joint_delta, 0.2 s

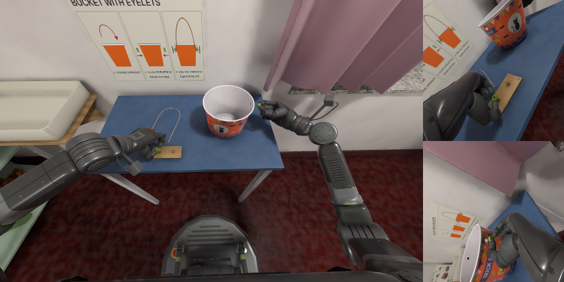R joints 20 33 -3 106 89 -45 59, 545 -180 113, 16 99 6, 94 -13 -32, 3, tips 17 34 106, 18 57 108, 6 45 63, -10 43 56, -22 42 51. L joints 33 61 -36 135 43 -61 30, 427 184 20, 12 -8 -99, -85 50 -14, 7, tips 18 -31 106, 18 -63 108, 6 -43 74, -10 -40 67, -22 -39 60. Torso joints 174. Base. Head -2 47. Camera 157 -2 490, 54 -2 -84, -3 -100 1

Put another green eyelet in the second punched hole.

R500500500500500500500497t501509495i502490495m500499500r500500500l500500500 L500500500500500500500496t500498500i501505500m500500499r500500500l500500500 B500500500 E500499
